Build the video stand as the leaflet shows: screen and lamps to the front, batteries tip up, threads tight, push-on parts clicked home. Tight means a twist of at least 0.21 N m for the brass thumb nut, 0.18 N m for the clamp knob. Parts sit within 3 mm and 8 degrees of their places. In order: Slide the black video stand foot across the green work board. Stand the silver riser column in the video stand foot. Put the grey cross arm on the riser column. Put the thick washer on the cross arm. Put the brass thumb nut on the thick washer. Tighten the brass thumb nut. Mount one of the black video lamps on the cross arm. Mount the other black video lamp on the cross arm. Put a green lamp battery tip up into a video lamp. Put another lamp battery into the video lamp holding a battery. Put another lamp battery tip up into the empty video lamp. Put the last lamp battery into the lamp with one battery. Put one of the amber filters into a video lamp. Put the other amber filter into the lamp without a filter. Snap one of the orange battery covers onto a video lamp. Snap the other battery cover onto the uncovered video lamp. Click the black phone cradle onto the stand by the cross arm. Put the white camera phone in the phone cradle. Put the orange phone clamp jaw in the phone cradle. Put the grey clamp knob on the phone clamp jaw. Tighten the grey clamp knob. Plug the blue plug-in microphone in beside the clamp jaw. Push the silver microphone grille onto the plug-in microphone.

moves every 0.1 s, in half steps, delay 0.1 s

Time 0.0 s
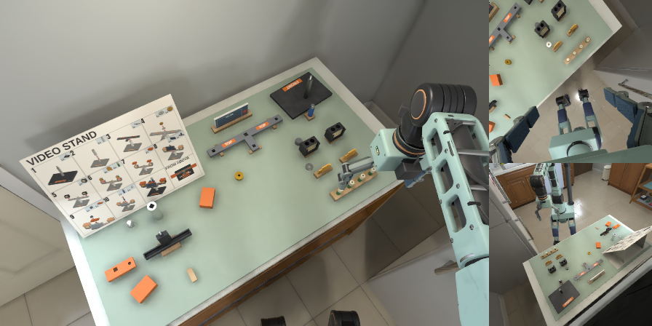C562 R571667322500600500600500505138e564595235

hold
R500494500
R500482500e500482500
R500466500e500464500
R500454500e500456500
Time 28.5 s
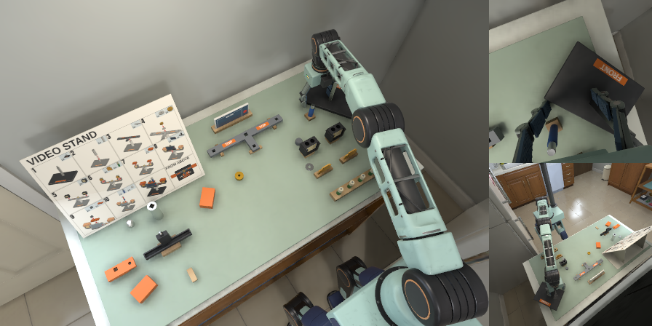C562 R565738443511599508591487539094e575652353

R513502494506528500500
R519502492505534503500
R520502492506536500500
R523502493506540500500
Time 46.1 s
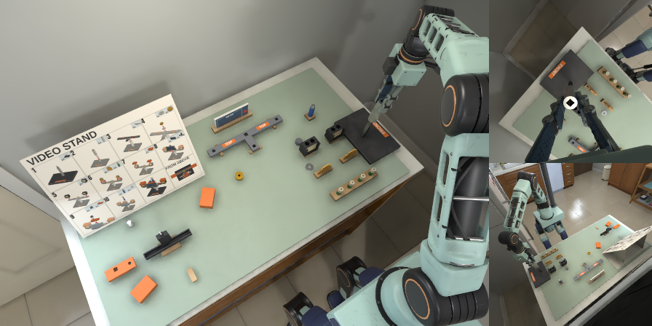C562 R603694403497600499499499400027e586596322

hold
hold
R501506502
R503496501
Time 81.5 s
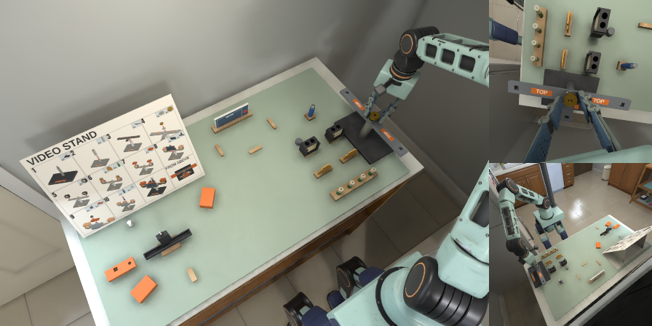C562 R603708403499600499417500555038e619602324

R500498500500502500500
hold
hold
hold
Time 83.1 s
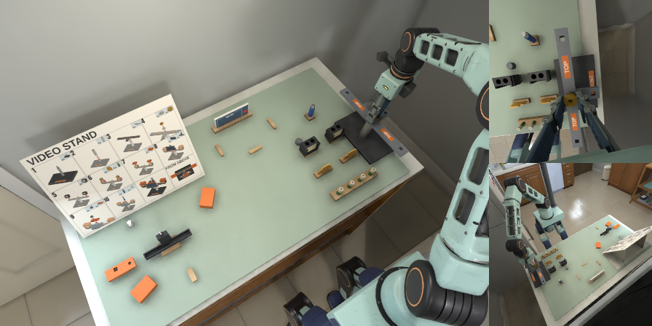C562 R603708403498600498585502553028e605598325

R498500501499616498500
R498500501499616498500
R498500501499616498500
R498500501499614498500
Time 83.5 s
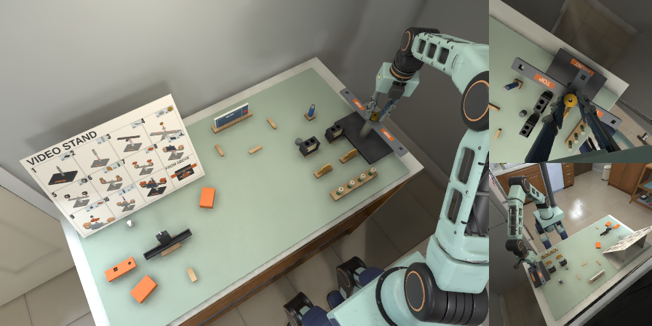C562 R603708403498600499591501458028e596598326

R498500501499612498500
R498498501499612498500
R498498501499616498500
R498498501499614498500e477504501
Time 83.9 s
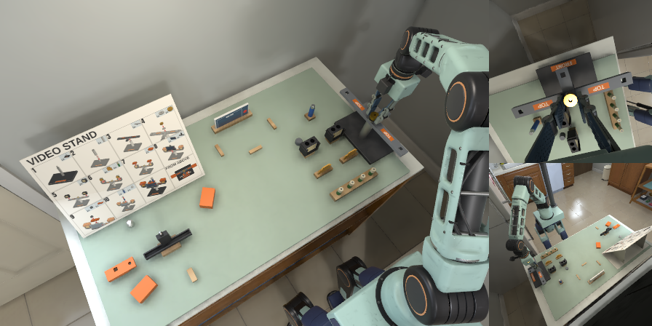C562 R603708403499600498527499404028e589599326

R498498501499612498500
R498500501500616500500
R498498501501614497500
R498500501501612497500
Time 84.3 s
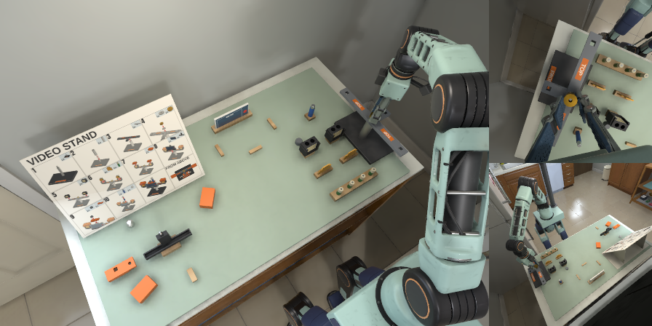C562 R603708403498600498443497418028e583600327

R498498501499588498500
R498498501499542498500
hold
R498498501502500499500
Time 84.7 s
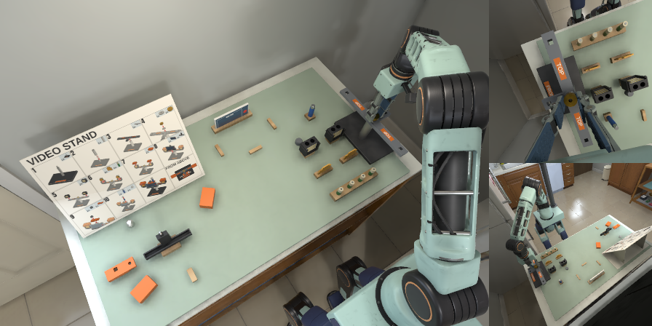C562 R603708403498600498410498456028e580602328

hold
hold
R498498501500500500510
hold
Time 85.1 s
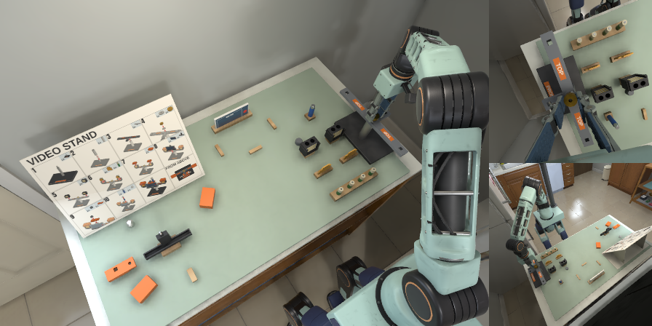C562 R603708403498600499410498456029e580601328

hold
hold
R502502499500490500500
R502502499500450500500
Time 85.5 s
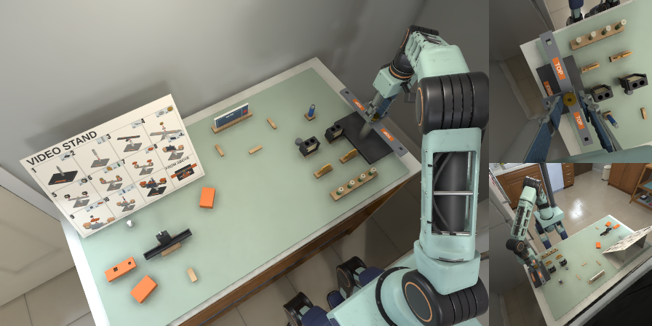C562 R602708403498600499410498456038e580601327

R502500499502408499500
R500498500503388501500
R500498500501386502500
R500500500501386502500
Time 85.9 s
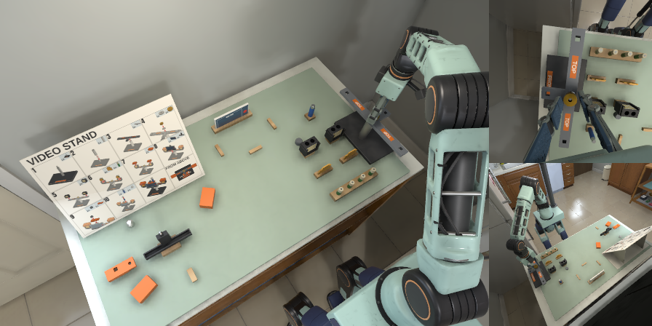C562 R603708403499600499449499414038e584600327

R500502500501386502500
R500500500501386502500
R500500500503386501500
R500500500503386501500
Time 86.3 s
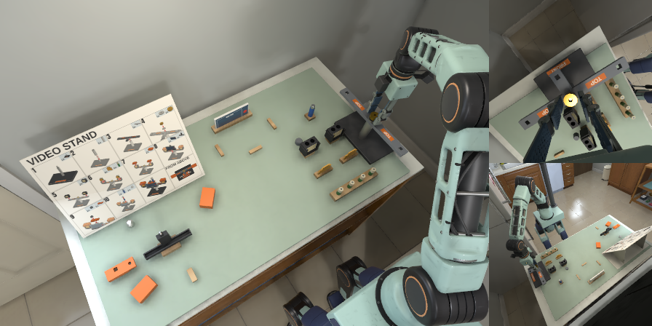C562 R603708403498600499533499406038e591599326

R502500499500386500500
R502500499500388500500
R500500500501384502500
R500500500501386502500e537500497
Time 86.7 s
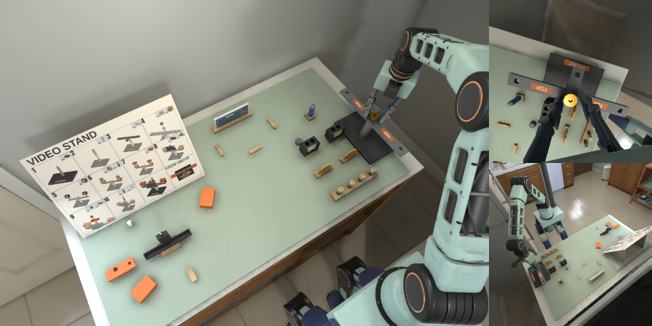C562 R603708403499600499594501465038e597598325

R500500500503386501500
R500500500503388501500
R500500500500388500500
R500502500500388500500
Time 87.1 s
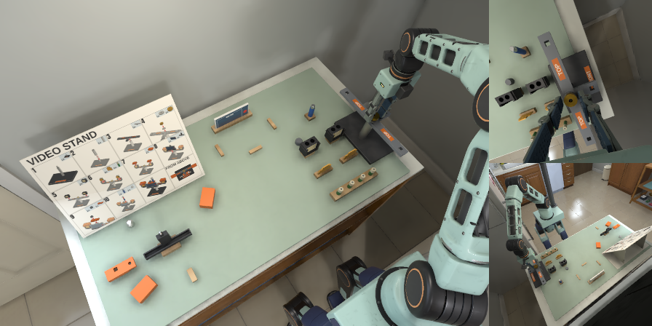C562 R603708403499600499581501558038e606598325

R501502502501386502500
R502500499501384502500
R500498500501384502500
R500500500503388501500
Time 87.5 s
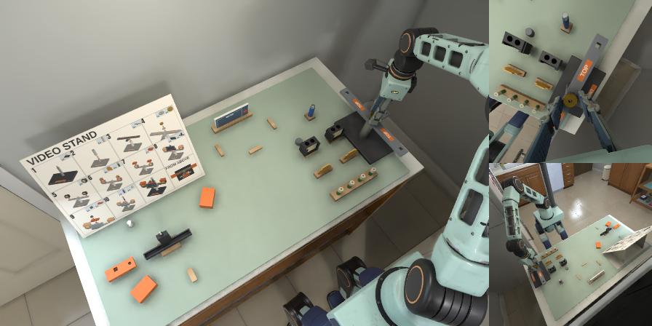C562 R603708403499600499518501598038e611600325

R500500500503386501500
R500500500500386500500
R500500500500396500500e534512500
R500502500501434502500
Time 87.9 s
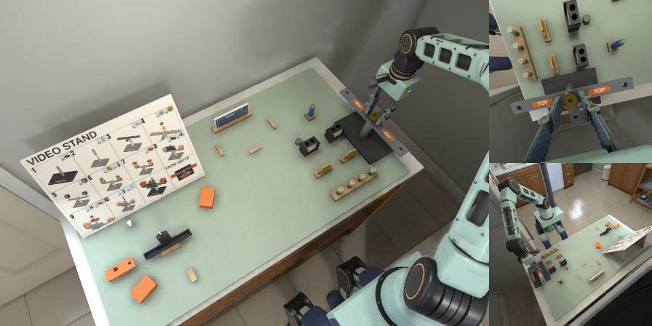C562 R602708403499600499429500571038e619602325

R502500499501476502462
hold
R498500501
hold
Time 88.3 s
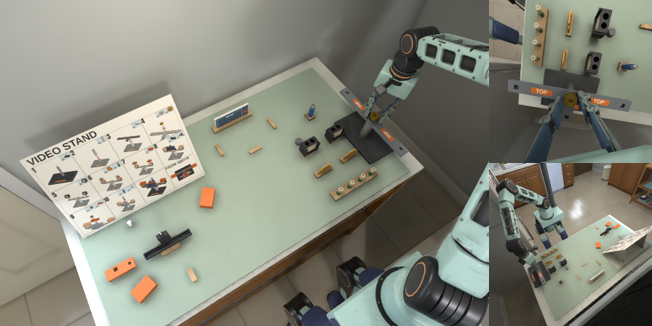C562 R603708403498600499416499555030e620603325

hold
hold
R500500500500508500500
R500500500500550500500
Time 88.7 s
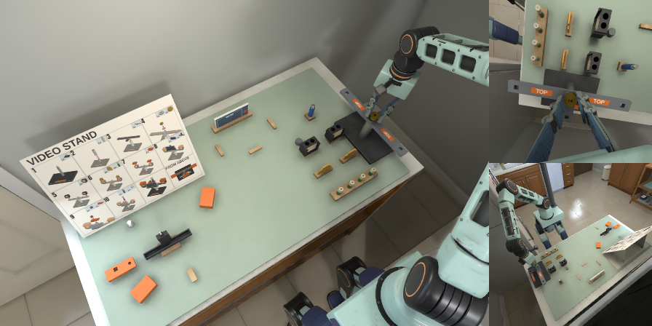C562 R603708403498600499417499556028e620602325

R500500500499592498500
R498500501499610498500
R500500500499614498500
R500500500499614498500
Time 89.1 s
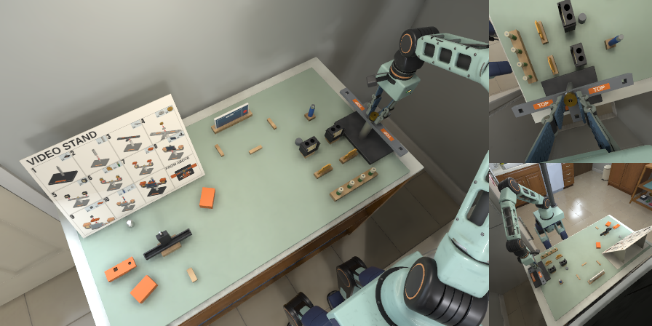C562 R603708403498600499461501592028e615601325

R500500500499616498500
R498500501499614498500
R498500501501612497500
R498500501501614497500
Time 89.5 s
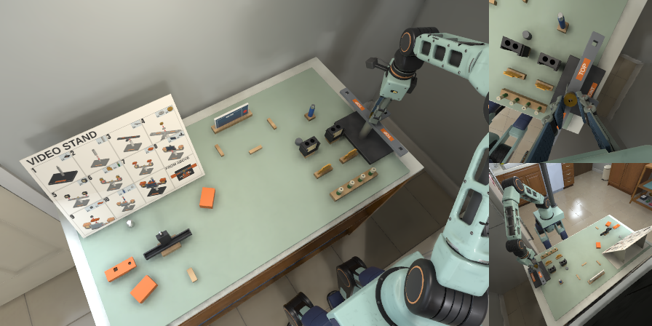C562 R603708403498600498545503589028e608599325

R500500500499614498500
R500500500499616498500
R498500501499614498500
R498500501499612498500
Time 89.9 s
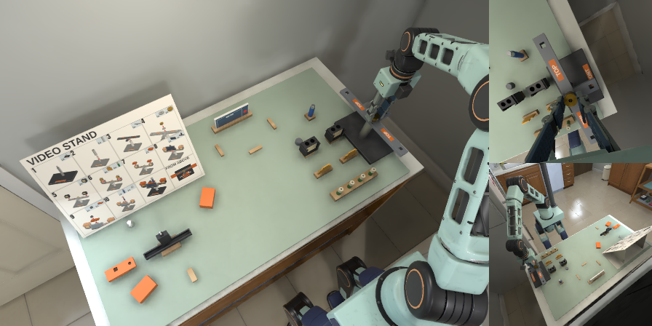C562 R603708403498600498597502522028e601598325

R498500501499614498500e477500501
R498500501499614498500
R498500501499614498500
R498500501499612498500
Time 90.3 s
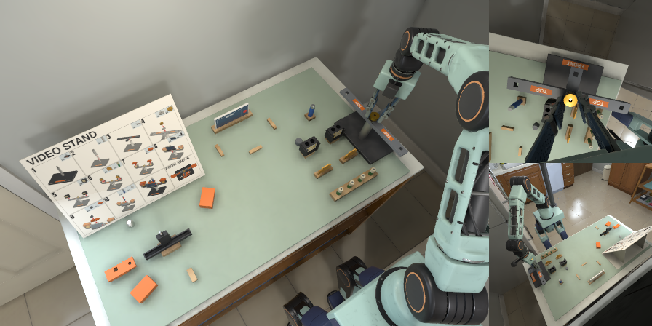C562 R603708403498600498573500432028e594598326

R498500501499614498500
R498500501499614498500
R498500501499614498500
R498500501501614497500
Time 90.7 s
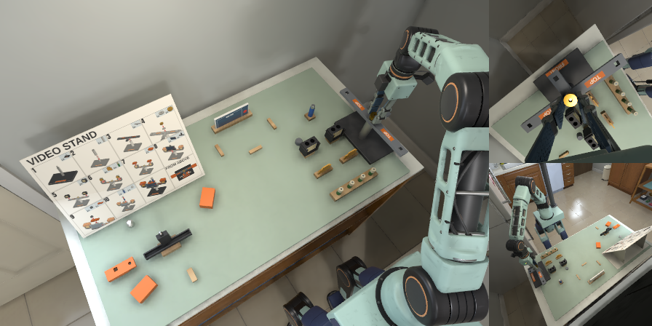C562 R603708403499600498495498400028e587600327

R498500501501614497500
R498500501501614497500
R498500501499606498500
R498500501502568499500
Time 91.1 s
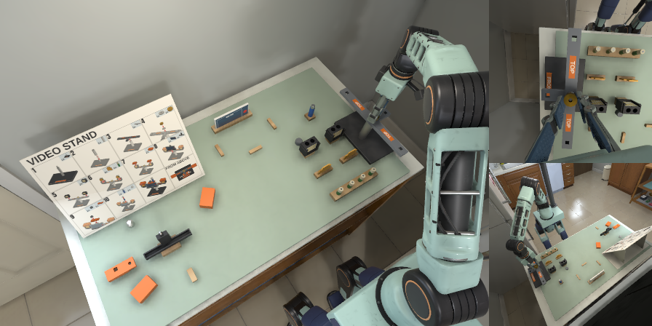C562 R603708403498600498428498431028e582601328

R498500501502524499500
hold
hold
R498500501500498500510
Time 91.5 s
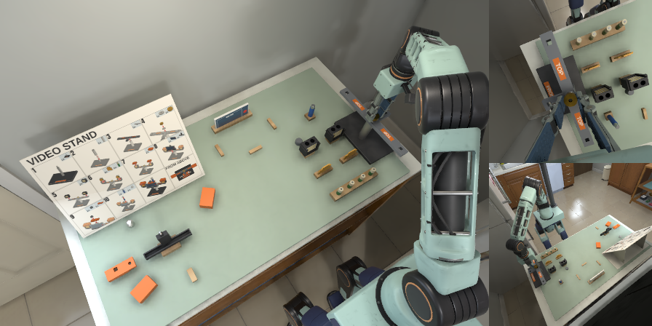C562 R603708403498600499410498456028e580601328

hold
hold
hold
R501500497500492500500
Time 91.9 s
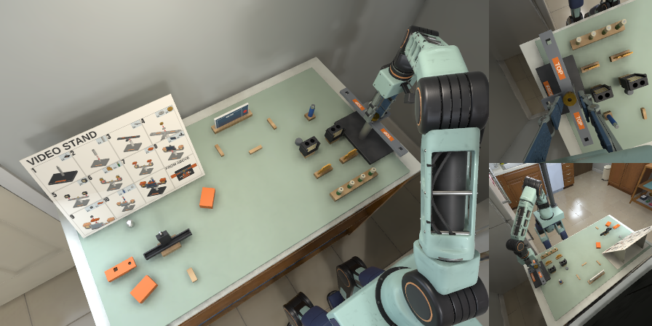C562 R602708403498600499410498456038e580601328

R501500497500452500500
R502500499500408500500
R503500501502388499500
R501500502503384501500
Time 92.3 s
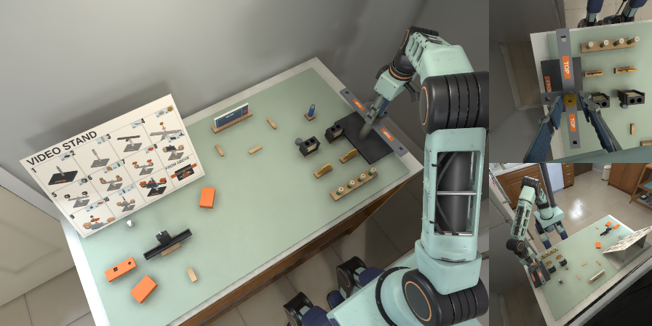C562 R603708403499600498431498428038e582601327

R500500500501386502500
R500500500501386502500
R500500500501384502500
R500500500501384502500e537494497
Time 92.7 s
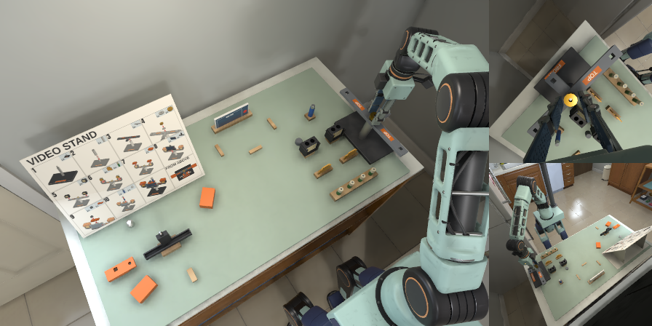C562 R603708403499600499512499401038e589599326

R500500500503386501500
R500500500503386501500
R500500500500386500500
R500500500500384500500
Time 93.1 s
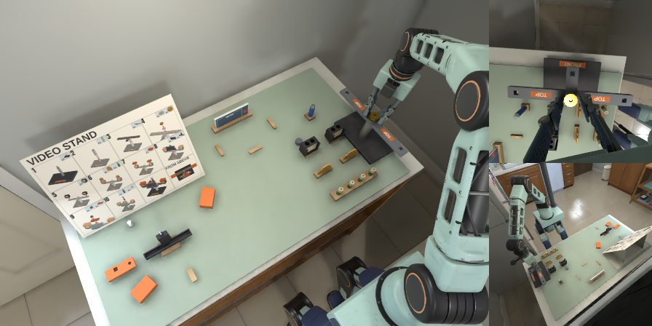C562 R603708403499600499583501445038e596598326

R500500500501386502500
R500500500501388502500
R500502500501386502500
R500502500501386502500
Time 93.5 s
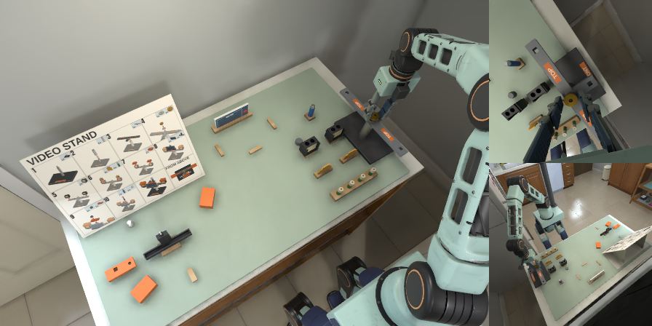C562 R603708403499600499596502529038e602598325

R500500500503384501500
R500498500503386501500
R500500500500386500500e535510500
R500500500500386500500
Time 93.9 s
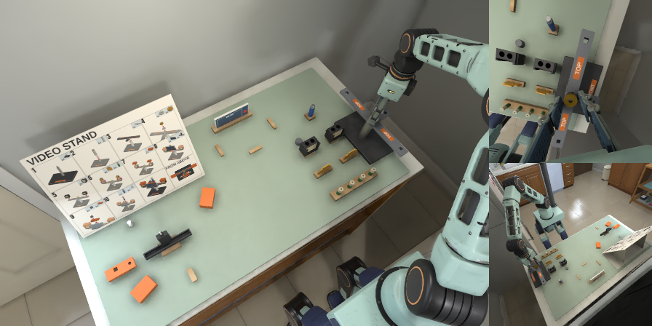C562 R603708403498600499539501592038e609599325

R500500500501386502500
R500500500501386502500
R501502502503386501500
R500500500503392501500
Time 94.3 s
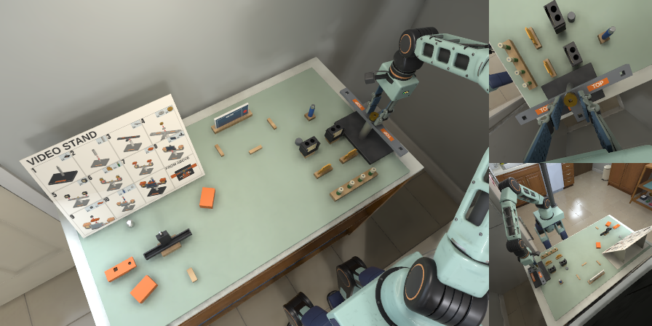C562 R603708403499600499455501589038e616601325

R501500497500434500500
R500500500500476500462
hold
R500500500
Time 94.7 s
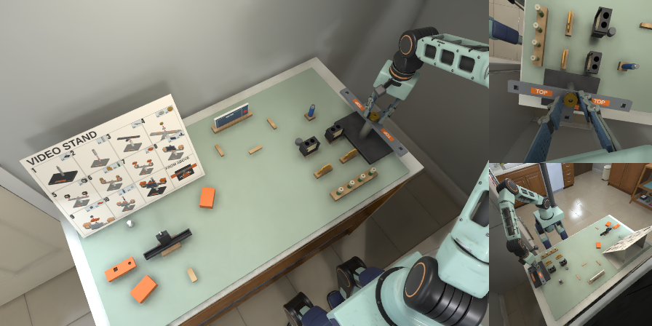C562 R602708403499600499416500555031e620603325

hold
hold
hold
R500500500500510500500
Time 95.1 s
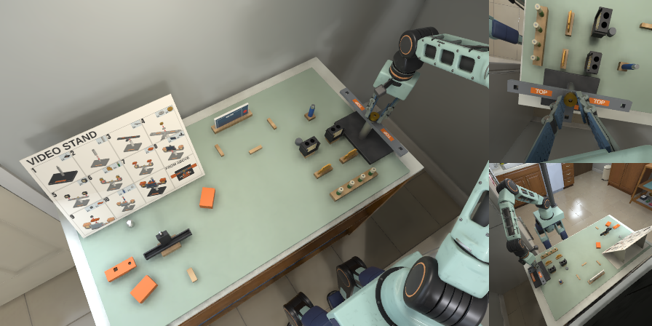C562 R603708403499600499416500555028e620603325

R500500500500550500500
R500500500500592500500
R500500500500610500500
R498500501500612500500
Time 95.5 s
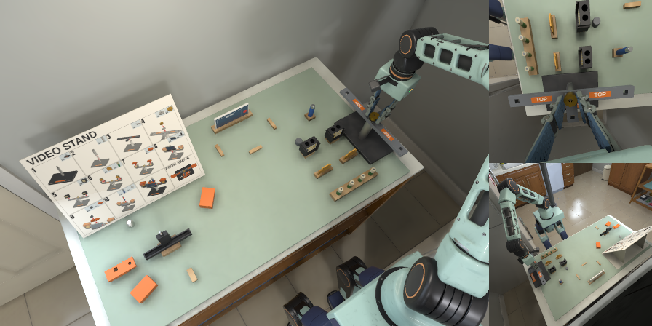C562 R603708403499600499443500582028e617601325

R498500501499614498500
R498500501499614498500
R498500501499616498500
R498500501499614498500
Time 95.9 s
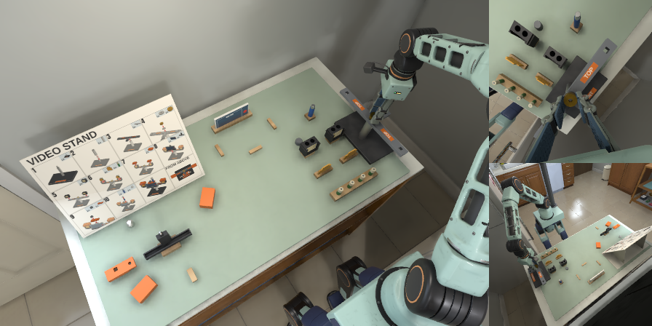C562 R603708403499600498524502597028e610600325

R498500501501612497500
R498500501501612497500e476494497
R498500501501616497500
R498500501499614498500
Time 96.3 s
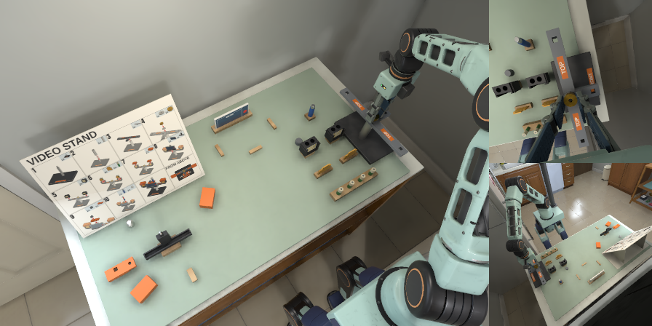C562 R603709403498600498590502543028e604599325

R498500501499616498500
R498500501499612498500
R498500501499614498500
R498500501499616498500
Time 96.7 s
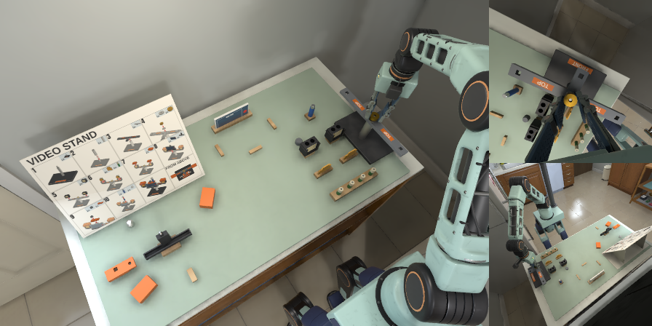C562 R603709403498600499591501459028e597598326

R498500501499614498500
R500500500499614498500
R500500500499616498500
R500500500499614498500
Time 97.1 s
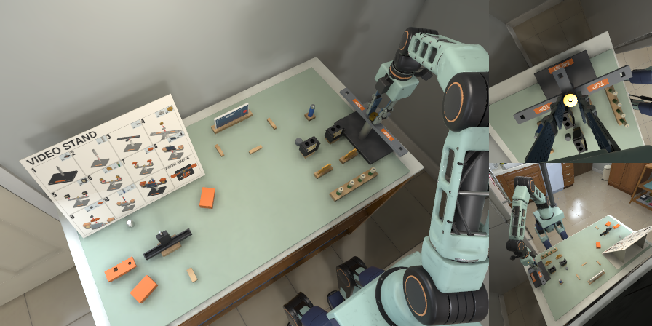C562 R603709403499600498527499404028e590599327

R500500500501612497500
R500500500501616497500
R500500500501614497500
R498500501499606498500e477504501
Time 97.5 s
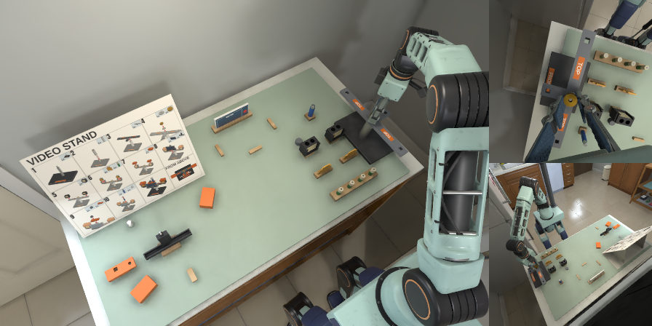C562 R603709403498600498444498418028e584601327

R498500501499564498500
hold
hold
hold
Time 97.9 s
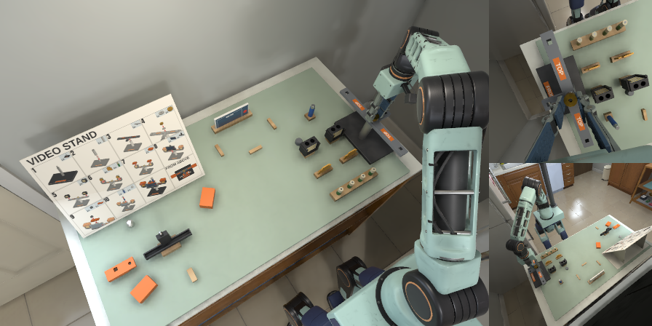C562 R603709403498600498410498456028e581602328

R497500499502500499510
hold
R500500500
hold
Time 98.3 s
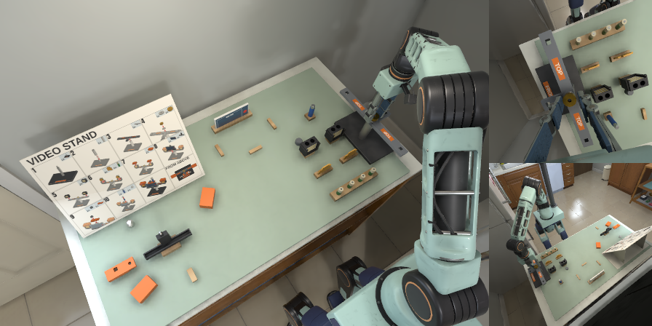C562 R602709403498600499410498456038e580601327

R502500499499474498500
R502500499500428500500
R500500500501394502500
R502498499501384502500
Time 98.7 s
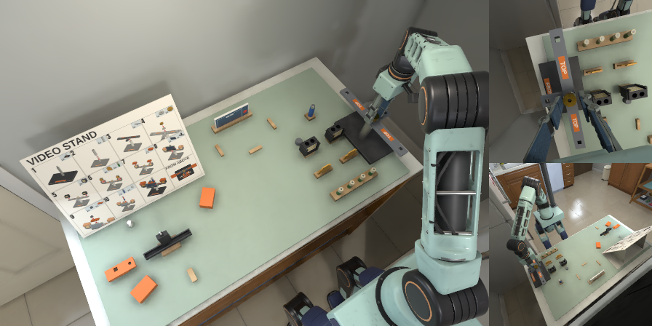C562 R602709403499600499424498435038e582601327

R500498500503386501500
R500500500503388501500
R500500500500386500500
R500500500500388500500
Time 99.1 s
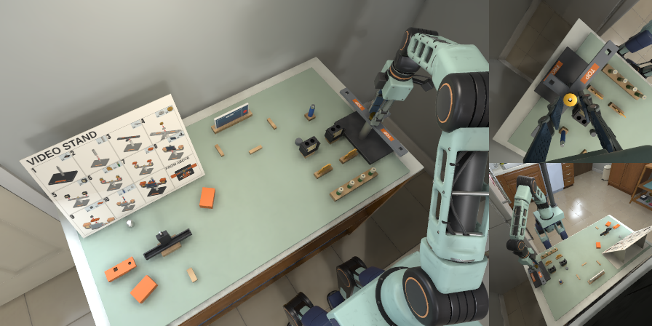C562 R603709403499600499502499400038e589599326

R500500500501386502500
R500500500501386502500
R501500502501388502500
R500500500501388502500
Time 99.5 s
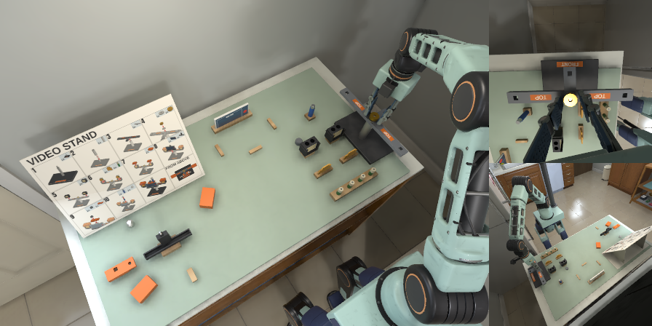C562 R603709403499600499578500437038e595598326

R500500500501386502500
R500500500503384501500
R500502500503384501500
R500500500500386500500
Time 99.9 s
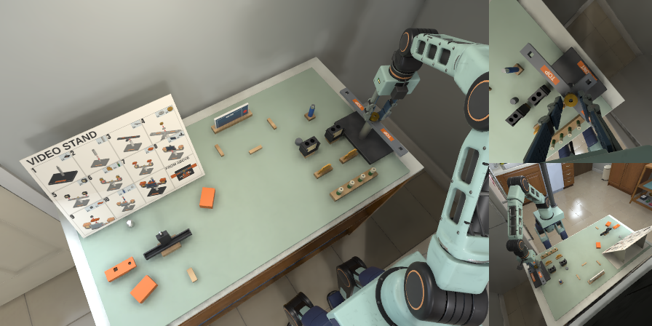C562 R603709403499600499598502519038e601598325

R500500500500388500500e535506500
R500500500501386502500
R502500499501388502500
R500500500503384501500
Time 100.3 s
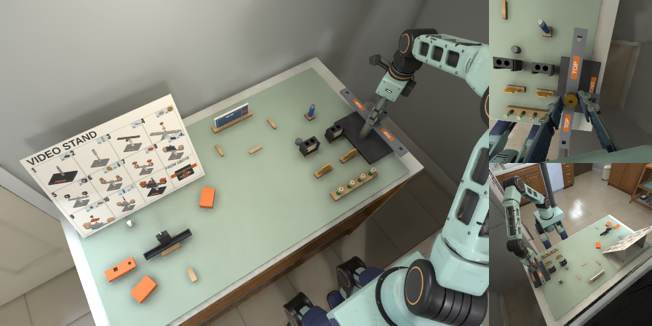C562 R603709403499600499550502587038e608599325

R500500500503386501500
R500500500500388500500
R500502500500388500500
R500502500501388502500
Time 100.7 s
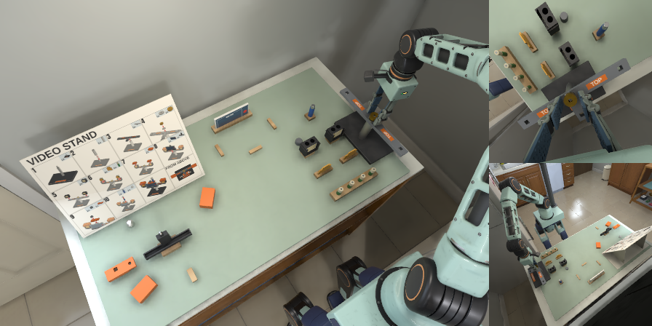C562 R603708403499600499464501593038e615601325

R500500500501410502500
R500500500500456500500
R500500500500490500462
hold
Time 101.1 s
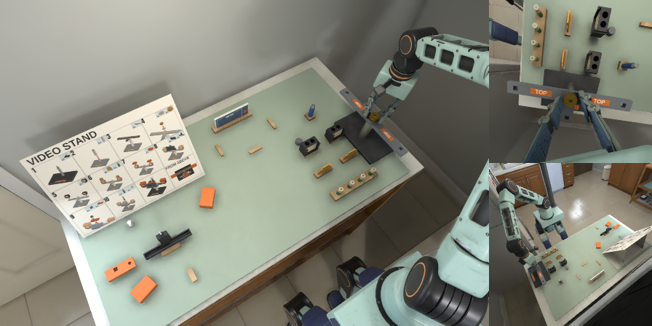C562 R603709403499600499417500556038e620603325

hold
hold
hold
hold
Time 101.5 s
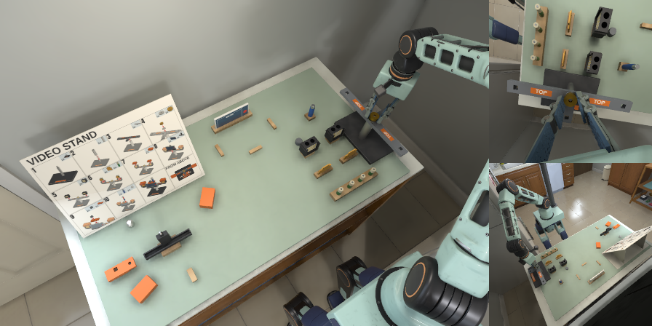C562 R603709403499600498417500555028e620603325

R500500500500526500500
R500500500500568500500
R500500500500598500500
R500500500499604498500
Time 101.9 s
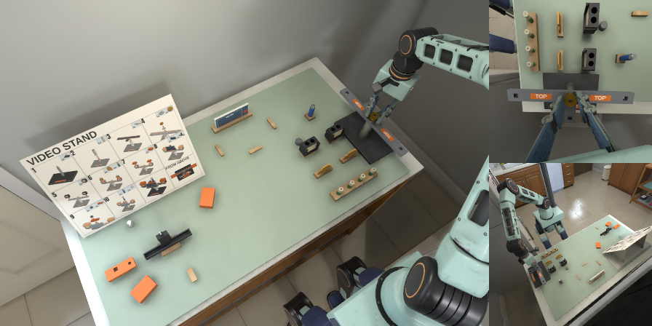C562 R603709403499600498432500574028e618602325

R498500501499606498500
R498500501499608498500
R498500501501608497500e477492499
R500500500501608497500
